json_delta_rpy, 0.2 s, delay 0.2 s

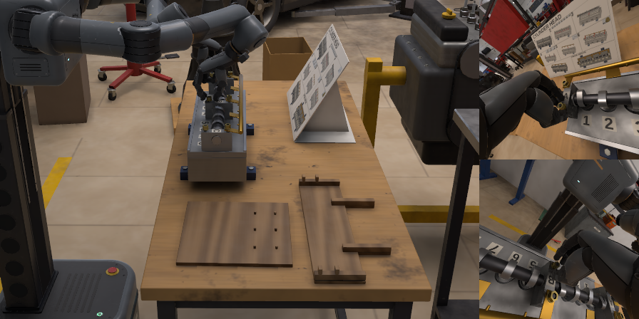R 523 -60 186, -8 3 -100, -98 18 8, 20, tips 17 29 124, 25 65 124, 6 65 124, -13 40 66. L 519 145 186, 6 3 -100, -82 -56 -6, 20, tips 17 -28 123, 25 -65 124, 6 -65 125, -13 -41 66. Base. Camera 617 -1826 865, 0 89 -45, 100 1 0

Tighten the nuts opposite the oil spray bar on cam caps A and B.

{"right": {"position": {"x": -0.4, "y": 0.0, "z": 0.2}, "rotation": {"roll": 0.3, "pitch": 0.2, "yaw": -0.9}, "grip": 0.17, "thumb": {"thumb_x": -0.1, "thumb_y": 3.2, "thumb_z": -0.1}, "index": {"index_x": 0.4, "index_y": -2.3, "index_z": 0.0}, "middle": {"middle_x": 0.0, "middle_y": -1.9, "middle_z": 0.0}}, "left": {"position": {"x": 0.3, "y": 0.8, "z": 0.3}, "rotation": {"roll": -0.1, "pitch": -0.2, "yaw": -0.3}, "grip": 0.19, "thumb": {"thumb_x": -0.2, "thumb_y": -1.3, "thumb_z": 1.0}, "index": {"index_x": 0.2, "index_y": 1.1, "index_z": 1.0}, "middle": {"middle_x": 0.0, "middle_y": 2.9, "middle_z": 0.0}}}
